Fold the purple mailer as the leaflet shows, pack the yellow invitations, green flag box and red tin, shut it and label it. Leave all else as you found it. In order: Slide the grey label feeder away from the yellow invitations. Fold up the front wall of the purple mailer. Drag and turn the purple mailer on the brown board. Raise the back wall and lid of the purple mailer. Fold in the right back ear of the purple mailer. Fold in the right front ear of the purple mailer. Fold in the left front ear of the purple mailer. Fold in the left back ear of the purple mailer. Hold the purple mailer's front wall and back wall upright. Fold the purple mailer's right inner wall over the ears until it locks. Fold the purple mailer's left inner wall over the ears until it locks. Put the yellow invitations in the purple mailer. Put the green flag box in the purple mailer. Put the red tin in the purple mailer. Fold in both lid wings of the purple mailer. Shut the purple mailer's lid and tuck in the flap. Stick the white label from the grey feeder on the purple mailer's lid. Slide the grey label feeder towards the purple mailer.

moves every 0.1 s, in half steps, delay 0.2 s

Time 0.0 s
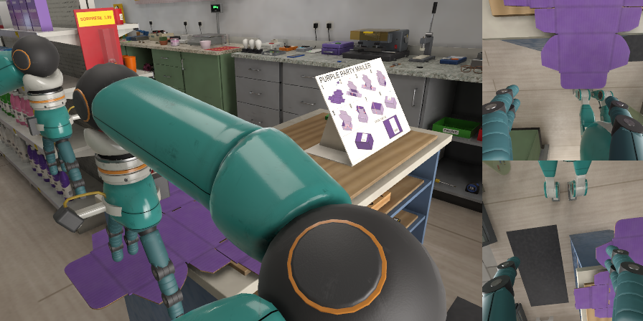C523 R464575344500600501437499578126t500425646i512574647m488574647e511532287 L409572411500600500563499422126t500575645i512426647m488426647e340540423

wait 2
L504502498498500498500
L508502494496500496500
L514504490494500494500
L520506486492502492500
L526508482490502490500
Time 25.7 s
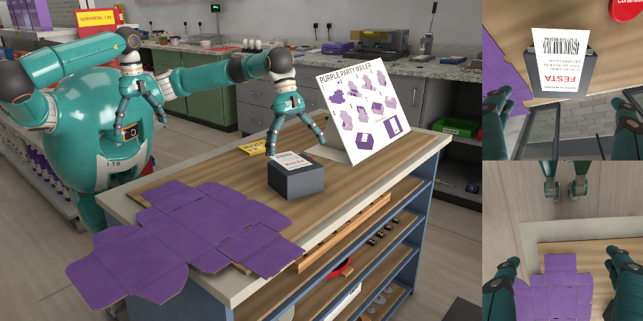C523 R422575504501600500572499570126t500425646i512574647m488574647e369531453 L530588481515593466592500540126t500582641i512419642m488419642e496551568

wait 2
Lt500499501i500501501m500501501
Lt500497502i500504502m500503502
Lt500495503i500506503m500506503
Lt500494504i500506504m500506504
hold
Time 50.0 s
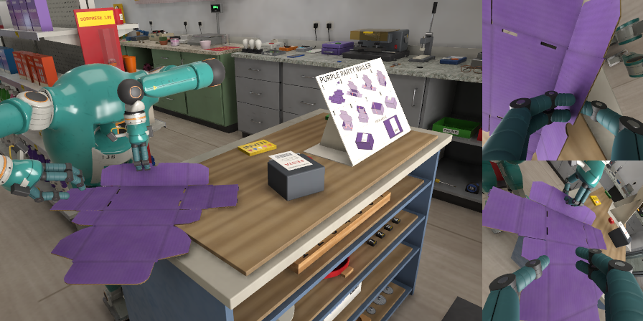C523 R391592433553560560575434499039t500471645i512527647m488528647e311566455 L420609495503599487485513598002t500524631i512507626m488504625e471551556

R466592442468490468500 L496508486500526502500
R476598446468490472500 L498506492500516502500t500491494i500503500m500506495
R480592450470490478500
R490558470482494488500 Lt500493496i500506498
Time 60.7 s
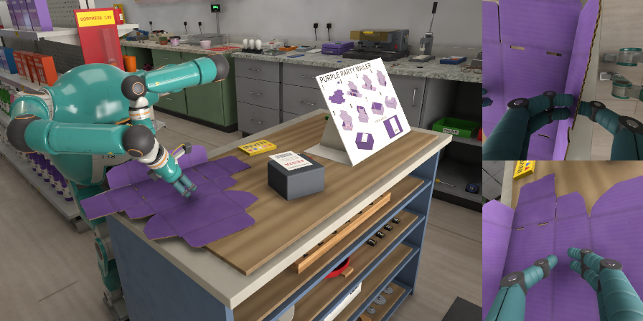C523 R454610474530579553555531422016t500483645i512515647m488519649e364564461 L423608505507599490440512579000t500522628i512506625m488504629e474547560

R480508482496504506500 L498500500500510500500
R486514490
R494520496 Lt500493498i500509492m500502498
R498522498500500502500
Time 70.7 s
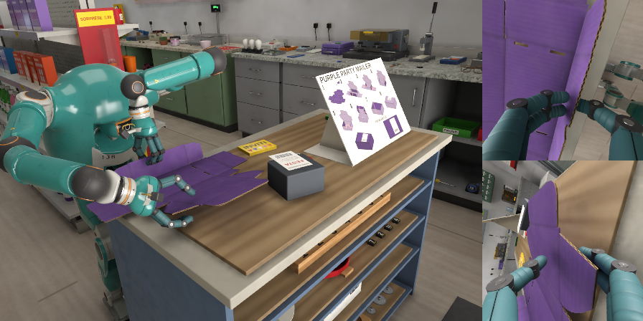C523 R461607441574552543481578440046t500467645i512531647m488531647e355577458 L424607505510599493421512560035t500535643i512484645m488483646e473542561

Lt500521498i500472497m500469496
Li500483495m500487496
Lt500504499i500489497
hold
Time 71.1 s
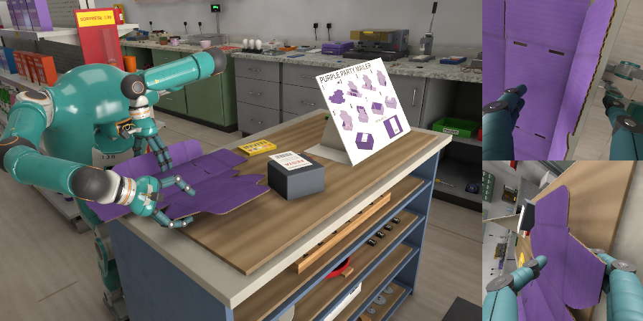C523 R461607441574552543481578440046t500467645i512531647m488531647e355577458 L424607505510599493421512560125t500574646i512434649m488429648e473542561

L502500502498502502500t500496499i500503499m500503499
L510502516490508512500t500488500i500511500m500512500
L520502530480512524500t500488500i500511500m500512500
L526504538474514530500t500489500i500511500m500512500
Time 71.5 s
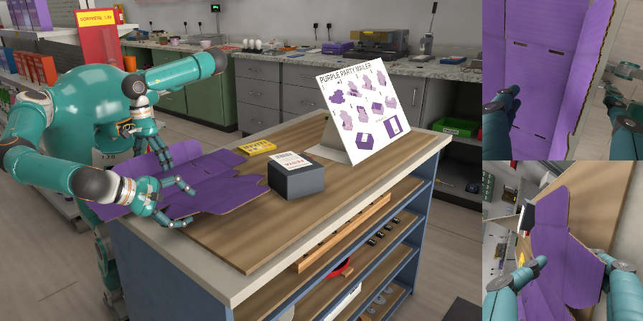C523 R460607441574552543481578440046t500467645i512531647m488531647e355577458 L425607505508599491421512560126t500572646i512430647m488429647e473542561

L526504538474516530500t500493500i500511500m500511500
L526506536474516530500t500494500i500511500m500510500
L526506536474514530500t500495500i500504500m500505500
L526506536476514530500t500494500i500504500m500504500
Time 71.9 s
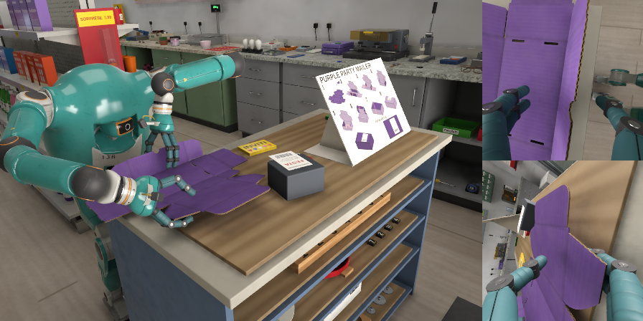C523 R460607441574552543481578440046t500467645i512531647m488531647e355577458 L430608514481594471427506568096t500558646i512446647m488446647e490551587

R500500500 L524506536476516530500t500503500i500501500m500502500
L524508536474516530500t500497501i500507500m500508500
L526508536474516530500t500497500i500501500m500501500
L526508536476516530500t500494500i500503500m500503500
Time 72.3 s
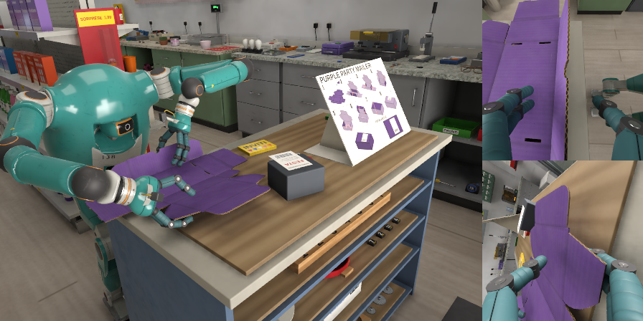C523 R460607441574552543481578440046t500467645i512531647m488531647e355577458 L435609521457580458434504575090t500557646i512449647m488450647e496559611

L526508536476516530500t500488499i500507500m500506500
L524508536474516528500t500499499i500498500m500498500
L522508532474514526500
L514506520484508518500
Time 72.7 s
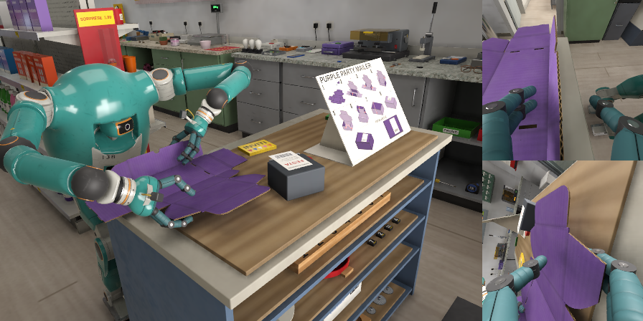C523 R460607441574552543481578440046t500467645i512531647m488531647e355577458 L440610529436559452442504582075t500547646i512454647m488454647e495566629

L504502506
hold
Lt500501500
hold
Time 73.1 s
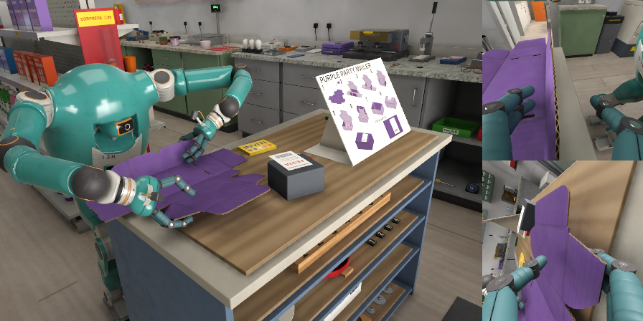C523 R460607441574552543481578440046t500467645i512531647m488531647e355577458 L441610531429550450445505583084t500551645i512449647m488450647e494569633

hold
L500512500e500500496
L500522500e502500498
Re500500498 L500528502e502508496
R500504500500498500500 L500524502
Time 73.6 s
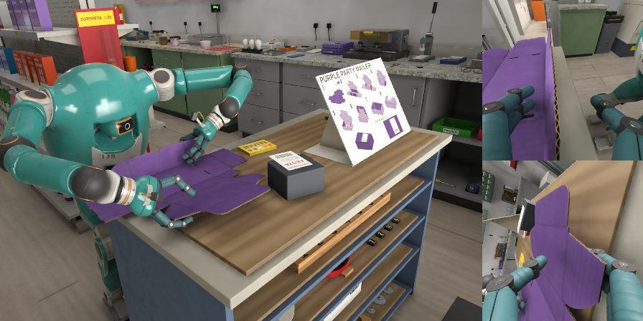C523 R461607441574551543481578440046t500467645i512531647m488531647e355577458 L441612531429550450445505583085t500552645i512449647m488450647e494568633

L500516500
L500514500502500500500m500499500
hold
R500500498
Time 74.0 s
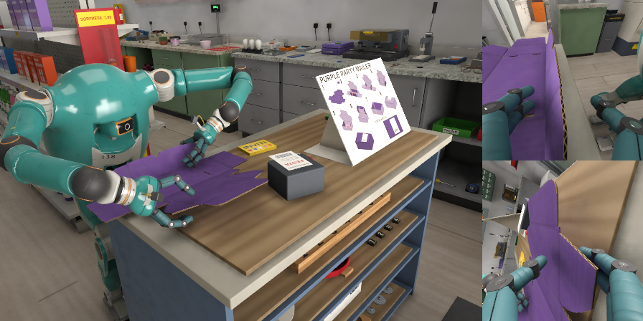C523 R460607442574551544481578440046t500467645i512531647m488531647e356577458 L441614531430550449445508583085t500552645i512449647m488450646e494570633

Lm500498501
hold
hold
R500498500498498498500 L500514500
R496490502494496496500
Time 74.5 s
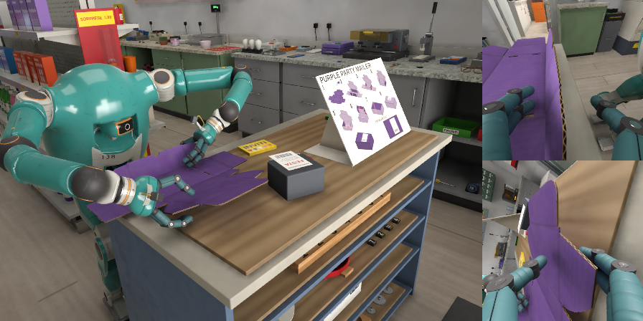C523 R460607441574551544481578440046t500467645i512531647m488531647e356577458 L441614531430550449445508583085t500552645i512449647m488450646e494570633

R488470508486486488500 L500516500m500497501
R480450516476476478500 L500518500
R472438522470470472500
R466438526466468470500
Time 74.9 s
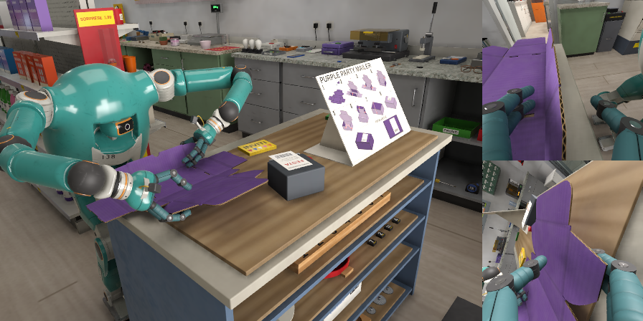C523 R458601444574550546495572430046t500467645i512531647m488531647e351576457 L441614531430550448445509583085t500552645i512449647m488450646e494570633

R462442532466468468500e450484486 Lm500497501
R456448536466468468500
R452454538466468466500
R450462540466468466500 Lm500496501
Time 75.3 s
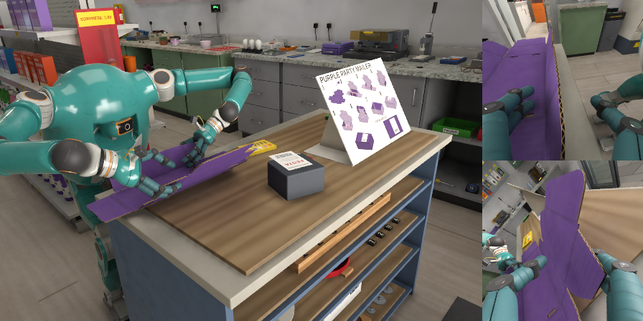C523 R449588451574545550527548417047t500467645i512533647m488531647e340573454 L441614531430550448445510583085t500552645i512449647m488450646e494570633

R448472542466468466500i500498500
R448480544468470466500
R444486548470474474500i500497500
R438490556470476482500e438486502
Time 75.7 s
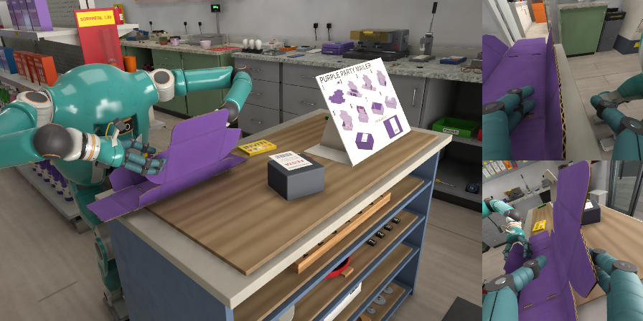C523 R438581461572541555555515418048t500467645i512533647m488532647e327575453 L441614531430550448445510583085t500552645i512449647m488450647e494570633

R432498564470478492500i500496500e432476506
R428508568472480500500e436470508 Lm500495501
R428520566472480502500m500498499e436470512
R432532562474480502500
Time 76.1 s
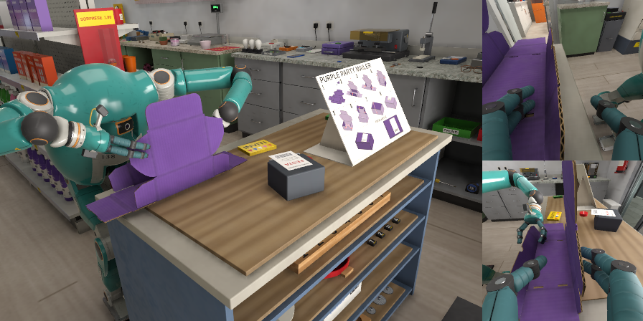C523 R423580475567549556568492427047t500467645i512531647m488533647e313570455 L441614531430550448445510583085t500552645i512449647m488450647e494570633

R442538552478482502500i500501500m500497499 Lm500496500
R454544542482484504500m500496500
R466536528486486502500m500496500
R476530520490490502500i500501500
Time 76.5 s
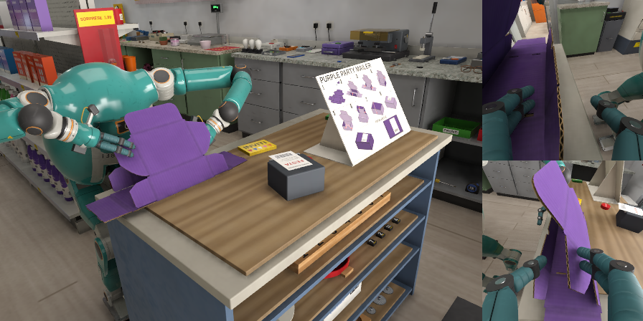C523 R411587486560558555576482437047t500467645i512530647m488533646e304567457 L441614531430550448445510583085t500552645i512449647m488449647e494569633

R488518510494494502500m500496499
hold
Rm500496499
R502502500 Lm500495501
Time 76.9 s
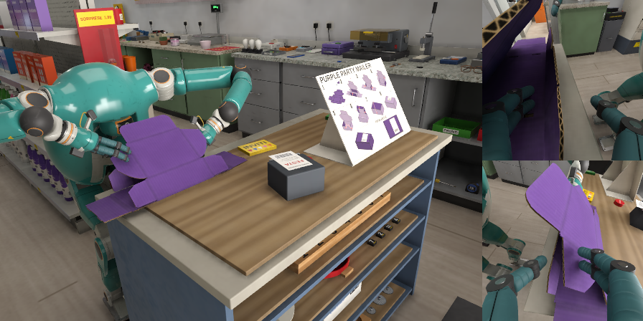C523 R407592490556563554580478443047t500467645i512531647m488532646e300566458 L441614531430550448445510583085t500552645i512449647m488449646e494569633

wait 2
R500502498m500496500
R502502498
R508496492504502500500
R516488484506506500500 Lm500495500
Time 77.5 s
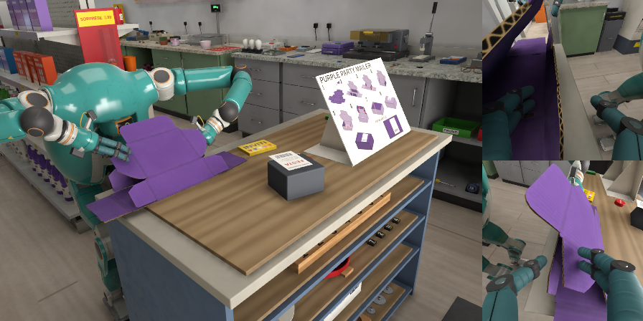C523 R407592490556563554580479443046t500467645i512531647m488531647e300566458 L441614531430550448445510583085t500552645i512449647m488449647e494569633

R534472470514510500500
R552460454522516498500
R564458440526520498500m500500499e548516486
R568464434526520498500m500501500e554514486
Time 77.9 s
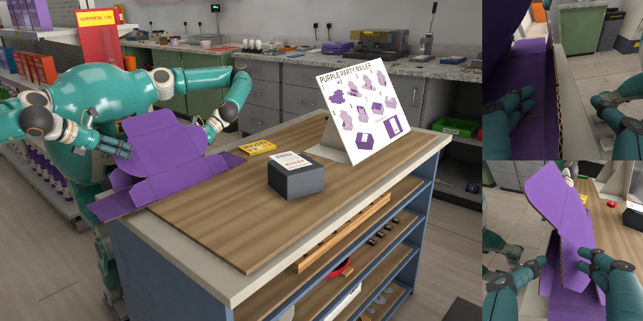C523 R413586484560557556575484436045t500467645i512531647m488528646e305568457 L441614531430550448445510583086t500552645i512449647m488449646e494569633

R572476432528520498500e560522488
R569486428528518498500m500502501e560524492
R541498424522514500500
R507502424516510500500
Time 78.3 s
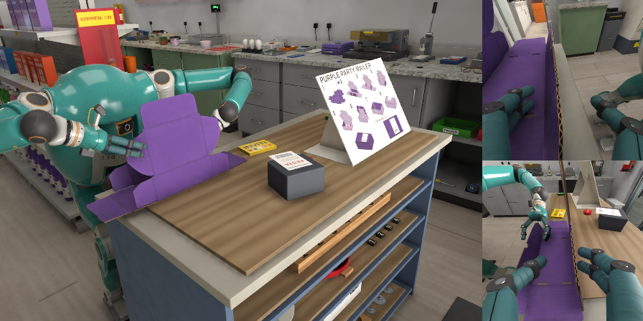C523 R428580469569544558565498424045t500467645i512531647m488530646e318573454 L441614531430550448445509583085t500552645i512449647m488449646e494570633

R469500422m500501500 Lm500495501
R447502426
R460502454500502500500
R486502484
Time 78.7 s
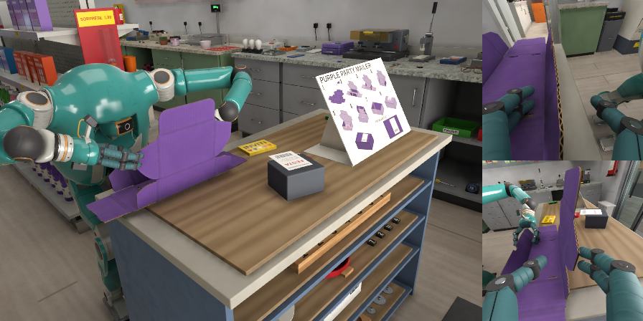C523 R423580453571540558562503422046t500467645i512531647m488531647e318574454 L441614531430550448445510583085t500552645i512449647m488449646e494570633

hold
hold
hold
hold
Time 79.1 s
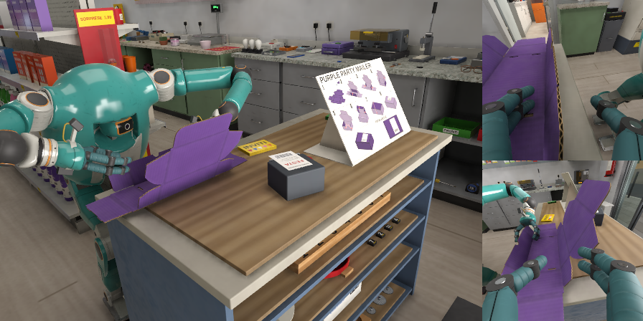C523 R421580451572540557561503421046t500467645i512531647m488531647e317574454 L441614531430550448445510583085t500552645i512449647m488449647e494570633

R504504496
hold
hold
hold
R512536482486504514500t500502500i500498500m500498500
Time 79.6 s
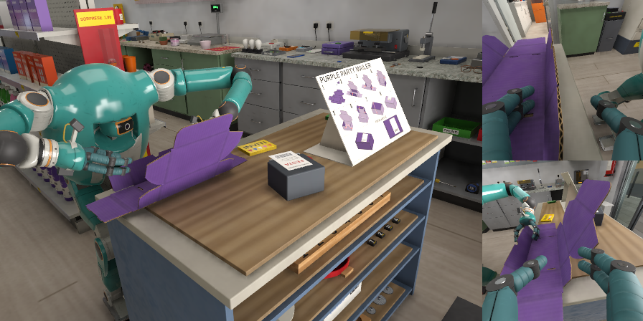C523 R421580451572540557561503421046t500467645i512531647m488531647e317574454 L441614531430550448445510583085t500552645i512449647m488449647e494570633

R524570466474510528500t500506499i500495499m500495499
R528582460472516530500t500502500i500498500m500498500e528486496
R526582460476520530500e522486498
R526584464480524530500i500501500m500501500
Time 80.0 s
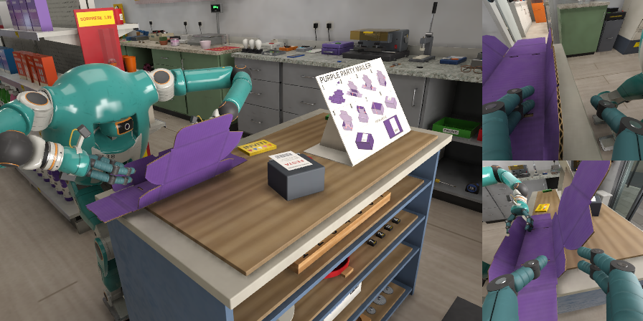C523 R424588447569552551558502419043t500469645i512530647m488530647e320573454 L441614531430550448445510583085t500552645i512449647m488449647e494570633

R526578468484526526500i500501500
R518548480490518516500
R508518494
hold
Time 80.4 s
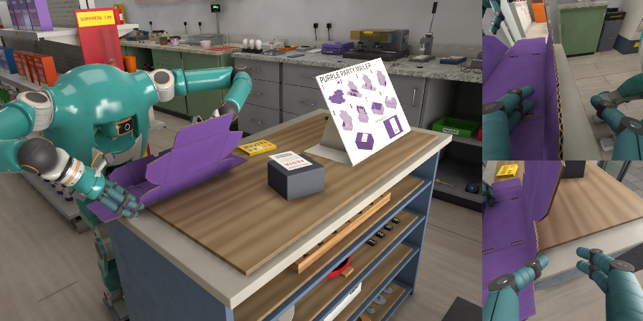C523 R429607439561573529542500409042t500470645i512529647m488529646e326572453 L441614531430550448445510583085t500552645i512449647m488449647e494570633

R500502498
hold
hold
R520506518510496482500
R538508538518492464500
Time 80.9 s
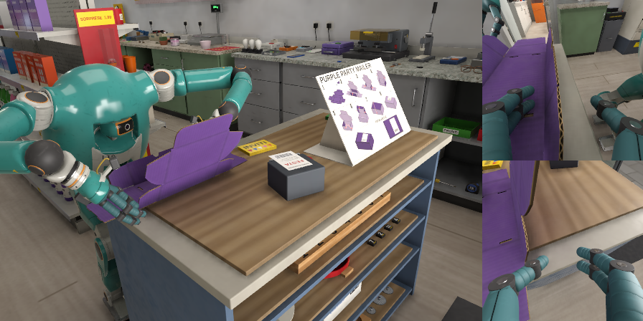C523 R430608438561574527541500409042t500470645i512529647m488529646e326572453 L441614531430550448445510583085t500552645i512449647m488449647e494570633

R526510546520488462500
R504506548520486466500
R488506552516482472500
R484502552512480480500e476528508
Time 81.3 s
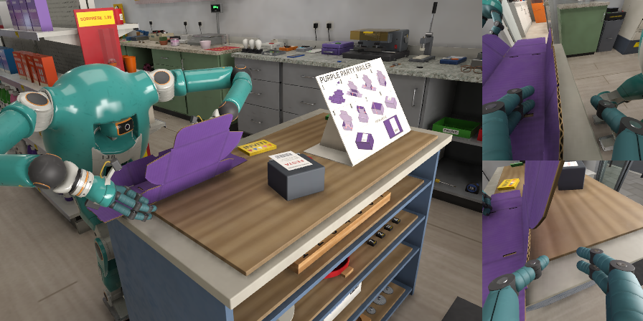C523 R435608446574555539547500412041t500471645i512529647m488529646e323583454 L441614531430550448445510583085t500552645i512449647m488449647e494570633

R494500552508478490500t500498500
R506500550504478496500t500503500i500496500m500496500
R516500542500482500500t500504500i500495500m500495500
R522500534500486500500t500504501i500495500
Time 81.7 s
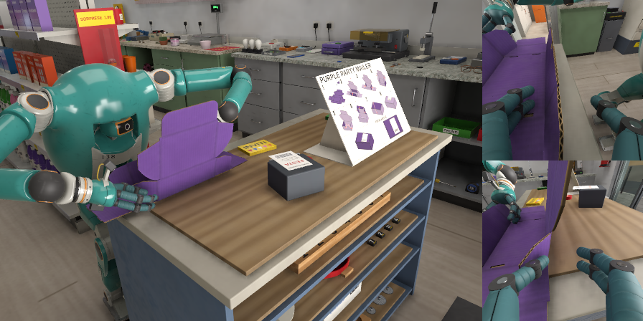C523 R432608458572542554560500420041t500471645i512529647m488529646e322588455 L441614531430550448445510583085t500552645i512449647m488449647e494570633

R524502524500490500500t500503501i500495500m500495500
R522504518500492500500t500503501i500495500m500495500
R520504514t500505500i500495500
R516504510500498502500t500505500i500495500m500495500
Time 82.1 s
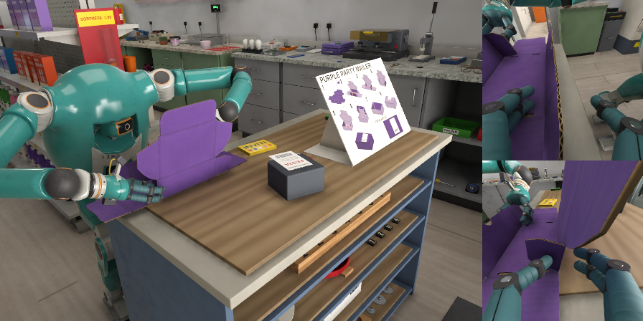C523 R436608465567542561568500426030t500476645i512523647m488523646e328589455 L441614531430550448445510583085t500552645i512449647m488449647e494570633

R514504510t500499500i500500499m500495500 Lm500495500
R514504508i500501500
R514504508m500495500
R512502506m500495500
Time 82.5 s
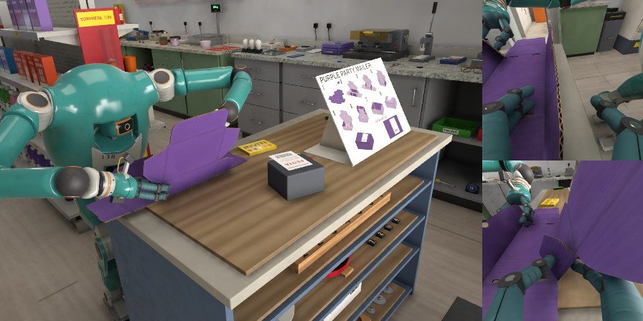C523 R439608468565543562569500428022t500480645i512521647m488518646e331590456 L441614531430550448445510583085t500552645i512449647m488449647e494570633

R508502502
R506502500m500495500
Rm500495500
Rm500495500
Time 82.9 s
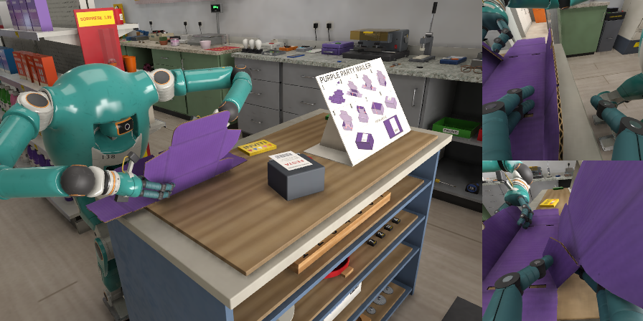C523 R441609469565543562569500428023t500477645i512522647m488513646e332590456 L441615531430550448445510583086t500552645i512449647m488449646e494570633

Rm500498500 Lm500496500
Rt500511497i500491498m500493497
Rt500521491i500483494m500485492 Lm500496501
Rt500528486i500478491m500479489
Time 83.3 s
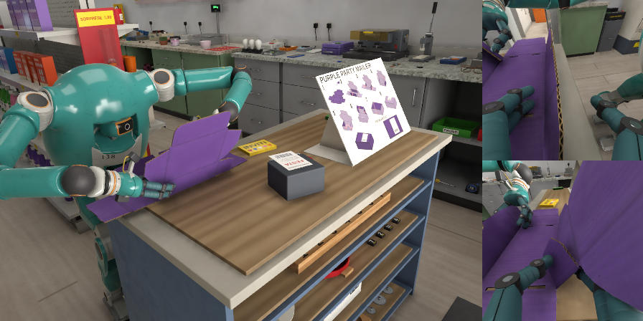C523 R441609469566543562569500427020t500478645i512521647m488510647e332590456 L441615531430550448445509583086t500552645i512449647m488449646e494570633

Rt500520490m500481490
Rt500513495i500488496m500485494
Rt500504499i500497499m500495498
R498502498t500499500i500502500m500502500
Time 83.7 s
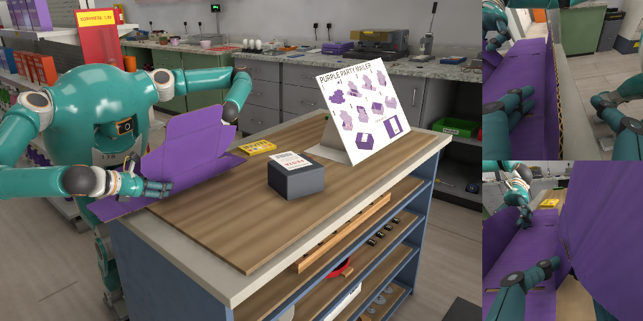C523 R442609469566543562569500427001t500489641i512512644m488504644e332590456 L441614531430550448445510583086t500552645i512449647m488449647e494570633

Rt500497500i500503500m500503500
Rt500496500i500504500m500504500
Rt500495500i500504500m500504499
Rt500484502i500515501m500521500
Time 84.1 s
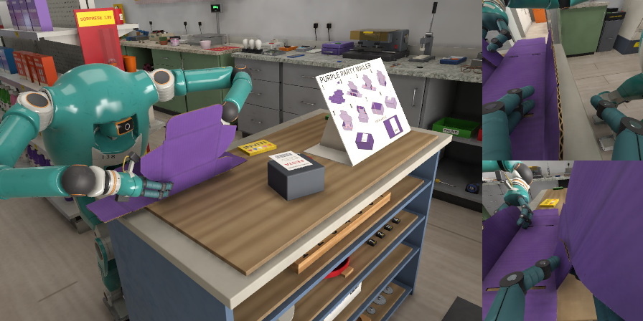C523 R441609469566543562569500427008t500486642i512516645m488508645e332590456 L441614531430550448445510583085t500552645i512449647m488449647e494570633

Rt500480503i500517501m500520501
Rt500479503i500513502
Rt500484502i500504501
Rt500489501m500503501
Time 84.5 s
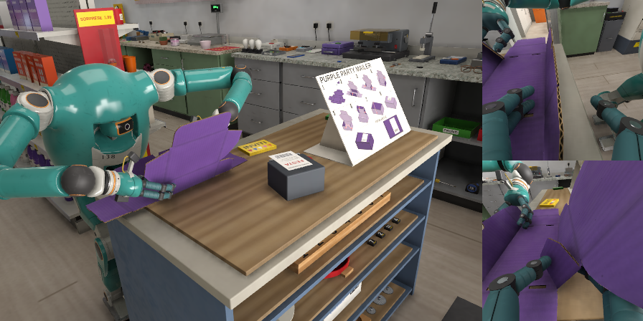C523 R441609469566543562569500427043t500468645i512531646m488526646e332590456 L441614531430550448445510583085t500552645i512449647m488449647e494570633

Rt500501501i500498500
R498502496t500504500
R492502492t500504500m500499500
R486502486t500505499i500495499m500495499
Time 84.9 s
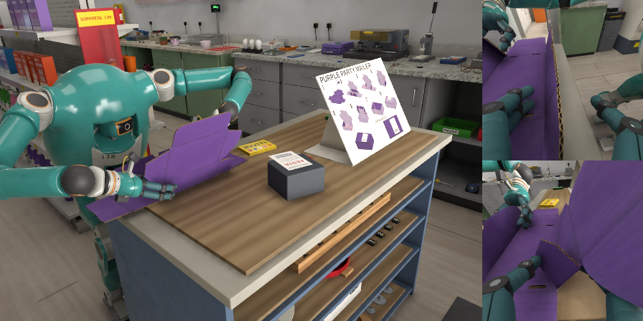C523 R441609469566543562569500428053t500460646i512531646m488529647e332590456 L441614531430550448445510583085t500552645i512449647m488449647e494570633

R480502482t500505499
R474502478498500502500e478488496
R464500472494500506500t500505499i500494499m500494499e472478494
R452498472490500510500t500505499i500493499m500494499e466472494
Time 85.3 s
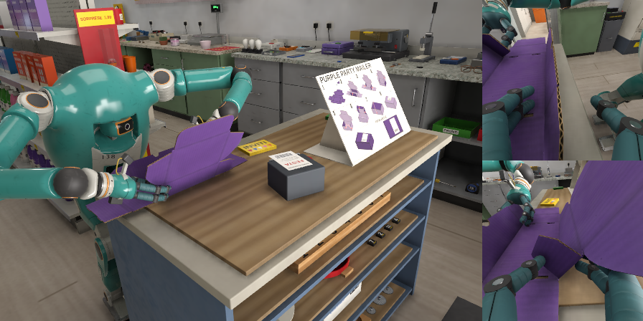C523 R437609466566543562569500427044t500466645i512528646m488526646e329590456 L441614531430550448445510583085t500552645i512449647m488449647e494570633

R434498484486500514500t500502501i500503501m500505501e446462496
R426500501484500518500
R452502504490500512500
R484502500
